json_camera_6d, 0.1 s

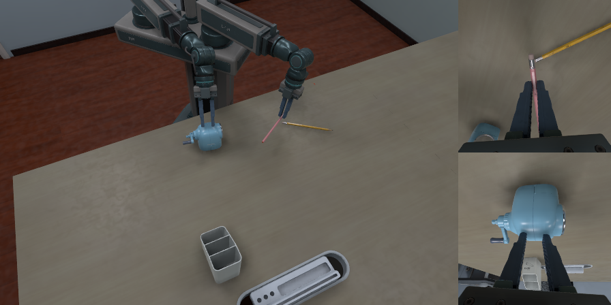R -79 -108 1125, 5 94 33, 100 -6 4, 26. L 213 -152 1204, -14 70 70, 83 47 -30, 8. Camera 958, 0 -58 -81
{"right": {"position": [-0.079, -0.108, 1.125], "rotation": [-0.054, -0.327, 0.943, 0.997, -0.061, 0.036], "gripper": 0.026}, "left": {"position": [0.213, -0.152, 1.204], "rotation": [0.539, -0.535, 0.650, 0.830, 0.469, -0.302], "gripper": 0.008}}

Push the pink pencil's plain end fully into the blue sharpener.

{"right": {"position": [-0.079, -0.108, 1.126], "rotation": [-0.058, -0.336, 0.940, 0.997, -0.058, 0.041], "gripper": 0.026}, "left": {"position": [0.196, -0.147, 1.199], "rotation": [0.659, -0.453, 0.600, 0.733, 0.566, -0.378], "gripper": 0.000}}
